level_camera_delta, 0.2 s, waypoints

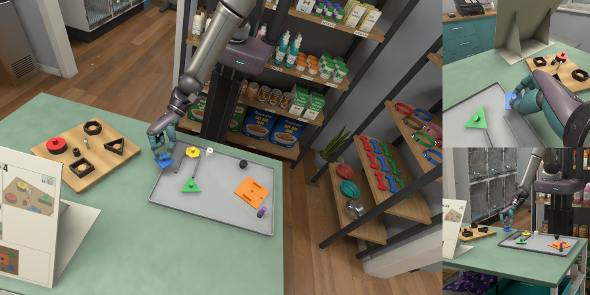R -65 551 449, 24 82 -52, -91 0 -41, 3, tips 15 35 124, 16 59 125, 7 45 63, -10 42 56, -22 41 51. Base. Camera 633, 15 72 68, 98 -21 0

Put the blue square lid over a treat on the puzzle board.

R435497489500494500497t501511497i502489497m500499501r500500501l500500500 B500500500
